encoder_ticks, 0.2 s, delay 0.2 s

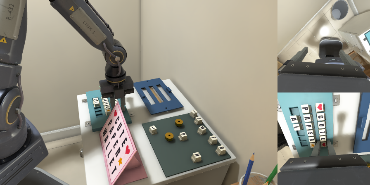R joints -25 38 -59 116 25 35 91, 377 -337 750, 0 0 -100, 70 -71 -1, 23. L joints -29 7 -9 107 -19 73 26, 368 168 958, 0 0 -100, 0 -100 0, 110. Torso joints 398. Base. Camera -94 -667 1226, 72 37 -58, 46 -89 -1
1767,2481,1377,3367,2327,2450,3078,23,1724,2130,1942,3267,1837,2884,2340,110,398,0,0,2048

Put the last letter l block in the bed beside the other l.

1734,2460,1344,3361,2300,2482,3087,23,1724,2130,1942,3267,1837,2884,2341,110,398,0,0,2048
